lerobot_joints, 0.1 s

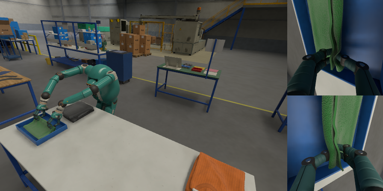R joints 98 29 -104 48 89 -37 39, 735 -104 55, 55 10 -83, 82 15 56, 1, tips 0 -10 143, 12 8 144, -12 9 145. L joints 93 33 -93 54 76 -41 43, 727 117 53, 55 -10 -83, -81 14 -56, 2, tips 0 10 143, 12 -9 144, -12 -9 144. Torso joints 469. Base. Camera 1150 1308 909, -77 -45 -45, -52 85 5
{"right_j1.pos": 97.5, "right_j2.pos": 29.1, "right_j3.pos": -104.2, "right_j4.pos": 48.2, "right_j5.pos": 89.0, "right_j6.pos": -36.7, "right_j7.pos": 39.2, "right_grip.pos": 1, "right_thumb_x.pos": 0.0, "right_thumb_y.pos": -9.7, "right_thumb_z.pos": 143.3, "right_index_x.pos": 11.5, "right_index_y.pos": 7.8, "right_index_z.pos": 144.4, "right_middle_x.pos": -11.5, "right_middle_y.pos": 9.4, "right_middle_z.pos": 144.5, "left_j1.pos": 92.6, "left_j2.pos": 33.3, "left_j3.pos": -93.1, "left_j4.pos": 53.9, "left_j5.pos": 76.0, "left_j6.pos": -41.2, "left_j7.pos": 42.6, "left_grip.pos": 1, "left_thumb_x.pos": 0.0, "left_thumb_y.pos": 9.6, "left_thumb_z.pos": 142.9, "left_index_x.pos": 11.5, "left_index_y.pos": -9.3, "left_index_z.pos": 144.3, "left_middle_x.pos": -11.5, "left_middle_y.pos": -9.0, "left_middle_z.pos": 144.1, "t1.pos": 468.9, "forward.pos": 0.0, "left.pos": 0.0, "turn_left.pos": 0.0}

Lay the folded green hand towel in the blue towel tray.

{"right_j1.pos": 97.5, "right_j2.pos": 29.4, "right_j3.pos": -104.6, "right_j4.pos": 49.1, "right_j5.pos": 88.3, "right_j6.pos": -36.5, "right_j7.pos": 40.2, "right_grip.pos": 0, "right_thumb_x.pos": 0.0, "right_thumb_y.pos": 15.0, "right_thumb_z.pos": 128.6, "right_index_x.pos": 11.5, "right_index_y.pos": -10.8, "right_index_z.pos": 135.6, "right_middle_x.pos": -11.5, "right_middle_y.pos": -9.3, "right_middle_z.pos": 135.6, "left_j1.pos": 92.5, "left_j2.pos": 33.5, "left_j3.pos": -93.3, "left_j4.pos": 54.6, "left_j5.pos": 75.5, "left_j6.pos": -41.1, "left_j7.pos": 43.3, "left_grip.pos": 0, "left_thumb_x.pos": 0.0, "left_thumb_y.pos": -14.5, "left_thumb_z.pos": 128.7, "left_index_x.pos": 11.5, "left_index_y.pos": 8.8, "left_index_z.pos": 135.4, "left_middle_x.pos": -11.5, "left_middle_y.pos": 9.1, "left_middle_z.pos": 135.3, "t1.pos": 468.9, "forward.pos": 0.0, "left.pos": 0.1, "turn_left.pos": 0.0}
